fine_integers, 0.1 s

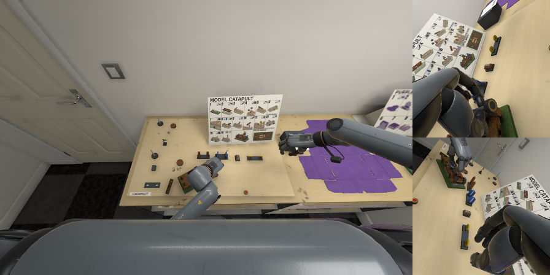R 432 -392 183, 1 0 -100, 42 91 0, 19, tips 17 29 124, 25 64 125, 6 65 125, -13 40 67. L 373 -40 97, 17 10 -98, -71 70 -5, 0, tips 16 -36 107, 24 -52 109, 6 -45 64, -14 -43 57. Base. Head 0 56. Camera 120 -1 773, 56 0 -83, 0 -100 0
43191,-39159,18311,6776,30556,8,1883,1685,2943,12354,2509,6439,12468,560,6513,12479,-1311,4029,6657,37333,-3951,9715,-11475,27150,355,0,1608,-3598,10709,2439,-5228,10918,560,-4503,6358,-1355,-4283,5674,0,0,0,-14,9759

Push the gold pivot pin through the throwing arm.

43248,-39116,18311,6777,30561,9,1851,1695,2933,12353,2482,6413,12472,560,6522,12515,-1331,4030,6626,37108,-9661,9539,-13551,26134,758,0,1789,-4066,10521,2344,-4672,10603,560,-4452,6388,-1353,-4286,5665,-2,4,3,-11,9755
